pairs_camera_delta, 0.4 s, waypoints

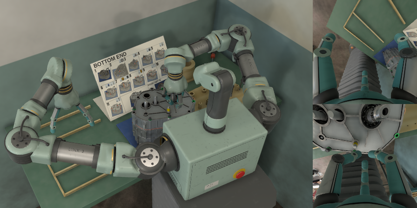R 83 -6 1504, 6 70 72, 98 9 -16, 20, tips 0 -18 147, 16 9 146, -15 9 146. L -320 55 1342, 0 71 71, -24 -69 69, 142, tips 0 82 146, 71 -41 147, -71 -41 147. Base. Camera 1295, 0 -71 -70

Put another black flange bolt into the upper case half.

R: position x=+113 y=-80 z=+82 rotation rx=-0.2 ry=-1.0 rz=+1.0 thumb thumb_x=+0 thumb_y=+0 thumb_z=+0 index index_x=+0 index_y=+0 index_z=+0 middle middle_x=+0 middle_y=+0 middle_z=+0 | L: position x=+1 y=+0 z=+0 rotation rx=+0.0 ry=+0.0 rz=+0.1 thumb thumb_x=+0 thumb_y=+0 thumb_z=+0 index index_x=+0 index_y=+0 index_z=+0 middle middle_x=+0 middle_y=+0 middle_z=+0 | base forward=+0 left=+0 turn_left=+0.0
